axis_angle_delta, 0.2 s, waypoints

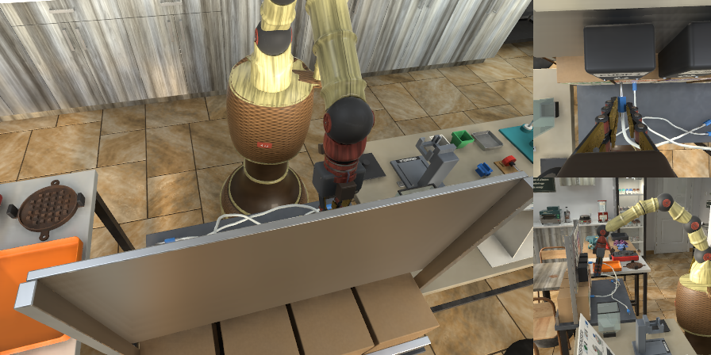R 719 200 248, 18 6 -98, 36 -93 1, 16. Base. Camera 1098 70 876, -62 -4 -78, -10 99 4

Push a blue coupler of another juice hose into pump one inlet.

position: 0.6 0.2 0.1; gripper: 0.0
base: 0.0 -0.1 0.0
